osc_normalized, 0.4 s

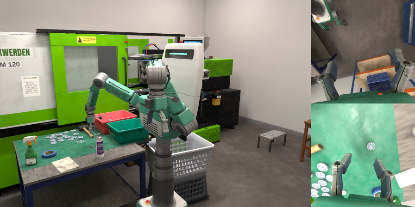R 334 -663 824, 0 0 -100, 48 88 0, 55. L 372 538 1225, 0 0 -100, 0 100 0, 116. Base. Camera 835 1331 1548, -49 -84 -23, -87 50 0

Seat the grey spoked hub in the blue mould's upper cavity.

[0.115, 0.162, -0.430, 0.002, 0.007, 0.028, 0.05, 0.000, 0.000, 0.000, 0.000, 0.000, 0.000, -1.00, 0.000, 0.000, 0.000]
